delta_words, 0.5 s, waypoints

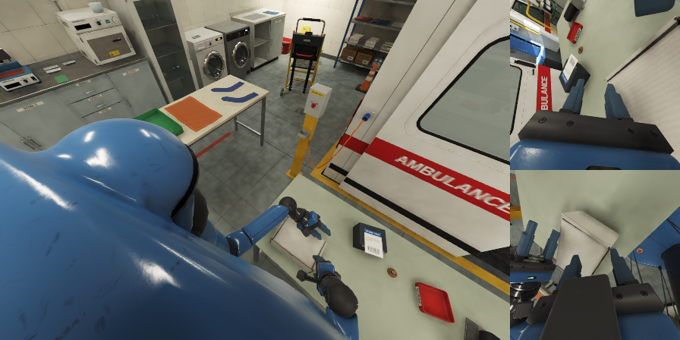R 247 767 100, 8 89 45, -2 46 -89, 56. L 308 784 231, 76 54 -37, -62 77 -14, 39. Base. Camera 920, 0 80 60, 100 0 0

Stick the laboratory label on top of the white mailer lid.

R down 1 near 1 tipaway 0 L right 174 down 24 near 41 tipaway 20 cw 8 tipright 3 B500500500
